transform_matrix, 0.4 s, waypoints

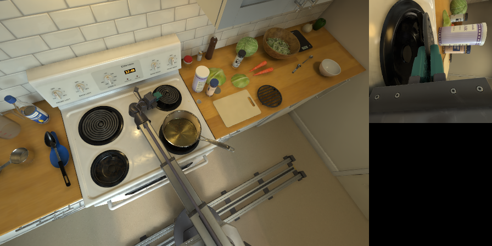R 951 -39 43, 36 -90 -24, 7 -23 97, 6. Base. Camera 440 136 937, 29 -25 -92, -42 -90 11
matrix: 0.932 0.071 0.356 0.951 0.363 -0.229 -0.903 -0.039 0.017 0.971 -0.240 0.043; gripper: 0.006
base: 0.000 0.000 0.000

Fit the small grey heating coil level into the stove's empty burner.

matrix: 0.932 0.064 0.357 0.951 0.362 -0.224 -0.905 -0.040 0.022 0.973 -0.232 0.045; gripper: 0.053
